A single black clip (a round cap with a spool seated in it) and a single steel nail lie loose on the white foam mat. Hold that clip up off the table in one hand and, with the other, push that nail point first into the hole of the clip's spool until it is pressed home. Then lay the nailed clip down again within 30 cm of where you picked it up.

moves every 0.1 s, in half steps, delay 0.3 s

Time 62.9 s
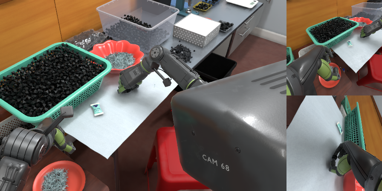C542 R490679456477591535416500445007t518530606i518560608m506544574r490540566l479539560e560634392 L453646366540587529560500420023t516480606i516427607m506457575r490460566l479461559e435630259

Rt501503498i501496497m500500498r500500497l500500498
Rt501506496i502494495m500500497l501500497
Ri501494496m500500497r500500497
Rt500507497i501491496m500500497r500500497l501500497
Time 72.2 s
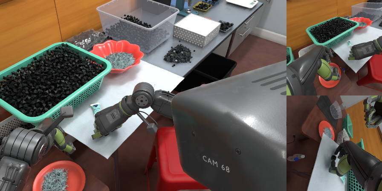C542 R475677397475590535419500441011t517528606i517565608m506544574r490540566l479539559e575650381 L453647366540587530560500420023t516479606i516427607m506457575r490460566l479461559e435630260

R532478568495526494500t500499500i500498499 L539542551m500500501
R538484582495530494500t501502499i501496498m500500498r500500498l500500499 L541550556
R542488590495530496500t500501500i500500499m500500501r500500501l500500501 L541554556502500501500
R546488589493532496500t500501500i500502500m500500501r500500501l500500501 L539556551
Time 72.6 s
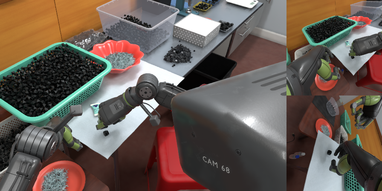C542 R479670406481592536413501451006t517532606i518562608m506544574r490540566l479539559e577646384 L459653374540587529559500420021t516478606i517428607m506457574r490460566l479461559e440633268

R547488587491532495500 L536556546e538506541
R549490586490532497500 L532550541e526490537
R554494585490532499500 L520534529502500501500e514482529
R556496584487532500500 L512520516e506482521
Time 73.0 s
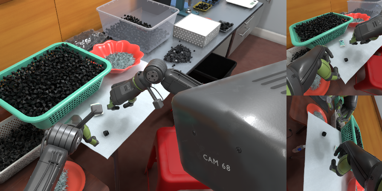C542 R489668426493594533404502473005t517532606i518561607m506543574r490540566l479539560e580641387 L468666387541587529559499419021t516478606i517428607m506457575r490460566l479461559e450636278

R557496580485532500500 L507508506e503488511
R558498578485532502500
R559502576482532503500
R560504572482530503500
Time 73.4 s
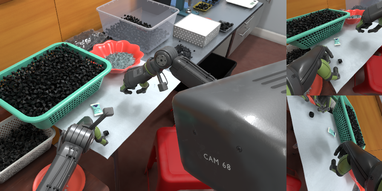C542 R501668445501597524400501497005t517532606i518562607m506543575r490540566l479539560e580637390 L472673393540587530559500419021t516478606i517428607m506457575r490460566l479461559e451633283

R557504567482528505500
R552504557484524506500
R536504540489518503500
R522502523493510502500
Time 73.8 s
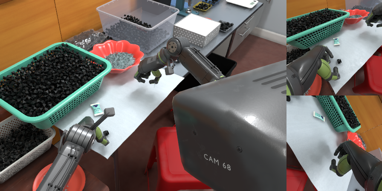C542 R514669461502600509402500520005t517532606i518562607m506543575r490540566l479539560e576632393 L472673393540587530559500419021t516478606i517428607m506457575r490460566l479461559e451633283

R512500508496504501500
hold
hold
hold
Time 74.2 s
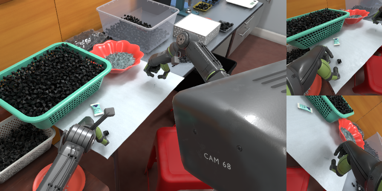C542 R521671469500600500405500531006t517532606i518562607m506543575r490540566l479539560e572628395 L472673393540587530559500419021t516478606i517428607m506457575r490460566l479461559e451633282

R501496498
hold
hold
hold
R498502493
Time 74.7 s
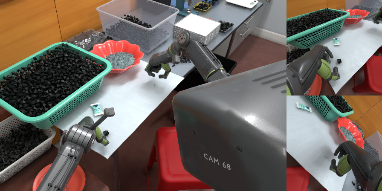C542 R521671469500600499405500531006t517532606i518562607m506543575r490540566l479539560e572628395 L472673393540587530559500419021t516478606i517428607m506457575r490460566l479461559e451633282

R497510489502502501500
R496520484
R496526484
R496522486
R497514489
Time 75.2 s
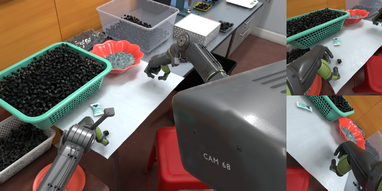C542 R520674468500600500405500532006t517532606i518562607m506543575r490540566l479539560e574631394 L472673393540587530559500419021t516478606i517428607m506457575r490460566l479461559e451633282

R498506491
hold
hold
hold
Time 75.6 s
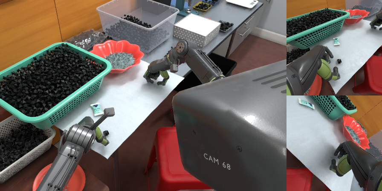C542 R520678466500600500405500532006t517532606i518562607m506543575r490540566l479539560e575633392 L472673393540587530559500419021t516478606i517428607m506457575r490460566l479461559e451633282

R501498498
R500502500
R498504501
R498504501
R498504501
R498504501
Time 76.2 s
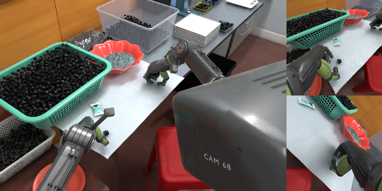C542 R520679466500600500405500532006t517532606i518562607m506543575r490540566l479539560e574633393 L472673393540587530559500419021t516478606i517428607m506457575r490460566l479461559e451633282

R499504502
R499504502
R498504499
R501496496
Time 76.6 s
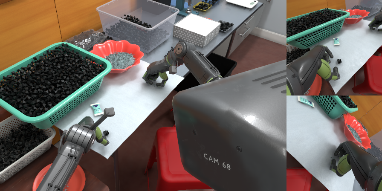C542 R519680467500600500405500532006t517532606i518562607m506543575r490540566l479539560e572633393 L472673393540587530559500419021t516478606i517428607m506457575r490460566l479461559e451633282

R502496494i499500501
Ri499500501
hold
hold
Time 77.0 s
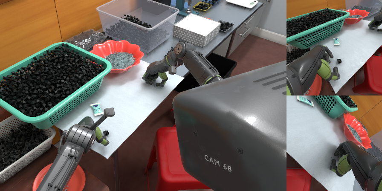C542 R519680467500600500405500532005t517532606i518562607m506543575r490540566l479539560e572633393 L472673393540587530559500419021t516478606i517428607m506457575r490460566l479461559e451633283

hold
R501500496
R501502496t500505500i500495500
hold
R501502496
Ri500495500
hold
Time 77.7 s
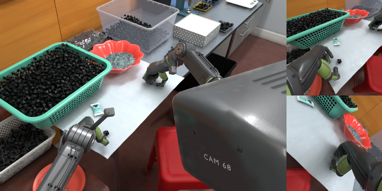C542 R519680467499600500405499532002t517535606i518560608m506543574r490540566l479539560e572633393 L472673393540587530559500419021t516478606i517428607m506457575r490460566l479461559e451633282

Rt500501500i500496500
Rt500502500i500496500
Rt500502500i500496500
Rt500504500
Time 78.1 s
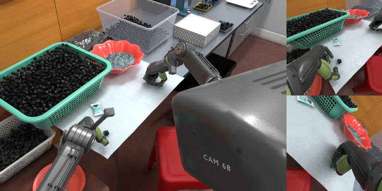C542 R519680467499600500405499532000t517537606i519555607m506543574r490540566l479539560e572633393 L472673393540587530559500419021t516478606i517428607m506457575r490460566l479461559e451633283

Rt500504500
Rt500502498i500498499l500500499
R501498496t502508494i502492495m500500497r500500497l500500498
R501494496t502514490i503486491l501500497
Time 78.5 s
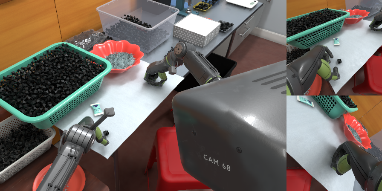C542 R519680467499600500405499532000t517540607i519553607m506543574r490540566l479539560e572633393 L472673393540587530559500419021t516478606i517428607m506457575r490460566l479461559e451633283

R501486496t502514491m500500497r500500497
R501478498t501512493i500489493m500500497r500500497l501501497
R501468498t501509495i501491495m500500497r500500497
R501464496t502506497i501494497m500500497r500500497l500500498
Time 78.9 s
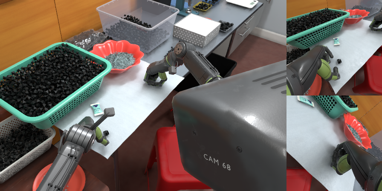C542 R519680467500600500405500532000t518541606i520551607m506543572r490540564l479539558e572633393 L472673393540587530559500419021t516478606i517428607m506457575r490460566l479461559e451633283

R501476496t501503498i500497498r500501498l500500499
Rr500501500
R499496498m500500501r500500501l500500501
hold
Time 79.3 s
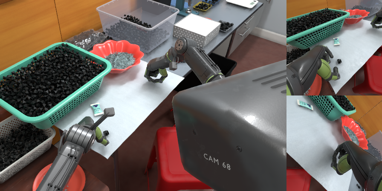C542 R519674467500600500405500532000t518541606i520551608m506544568r490540560l479540555e573631394 L472673393540587530559500419021t516478606i517428607m506457575r490460566l479461559e451633282

hold
L506500500t500499500i500501500
L509504505t501494499i501506499m500500498r500499499l500500499e507492512
Rm500500501r500500501l500500501 L514508508500502500500t500497499i500503499m500500499r500499500l499500500e508486515
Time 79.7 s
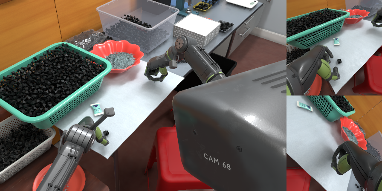C542 R519674467500600500405500532000t517541606i520551607m506543569r490541561l479540555e573631394 L472673393540587530559500419021t516478606i517428607m506457575r490460566l479461559e451633282

L516508509t501492498i501508498m500500497r500500498l500500498e511488518
L514508508t500502501i500498501m500500501r500500501l500500501e510490516
L511506505e509492513
hold
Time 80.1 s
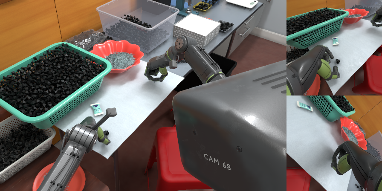C542 R519674467500600500405500532000t517541606i520551607m506543569r490541562l478540556e573631394 L474675395541587529559500419016t517474605i517432606m506457573r490459565l478461559e453631285

L502496499
hold
hold
L501500498
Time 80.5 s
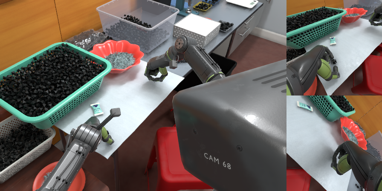C542 R519674467500600500405500532000t517541606i520551607m506543570r490541562l478540556e573631394 L476676396541587529559500419018t517476606i517430608m506457574r490459566l478461560e453630286

L500502500500502500500
L499504502
L499506502
L500506500
L498506499
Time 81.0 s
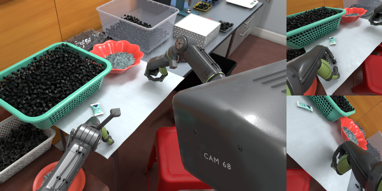C542 R519674467500600500405500532000t517541606i520551607m506543570r490541562l478540556e573631394 L476677397541587529558500418018t517476606i517430608m506457574r490459566l478461560e454630287

L498506499
L499506502
L501496496
hold
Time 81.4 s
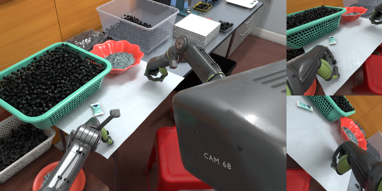C542 R519674467500600500405500532000t517541606i520551607m506543570r490541562l478540556e573631394 L476679397541587529558500418019t517477606i517430607m506457574r490459566l478461560e455631287

hold
hold
hold
hold
